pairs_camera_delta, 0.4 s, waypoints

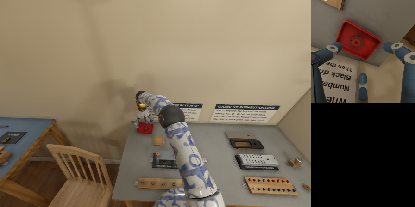R -93 136 927, -4 69 72, -99 -15 8, 87, tips 0 -52 147, 44 26 147, -44 25 147. Base. Camera 806, 0 -77 -64

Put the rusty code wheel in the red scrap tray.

position x=+21 y=+1 z=-66 rotation rx=-2.0 ry=+0.4 rz=-0.5 grip=+17 thumb thumb_x=+0 thumb_y=-8 thumb_z=+0 index index_x=+8 index_y=+5 index_z=-1 middle middle_x=-8 middle_y=+5 middle_z=-1 | base forward=+0 left=+0 turn_left=+0.0
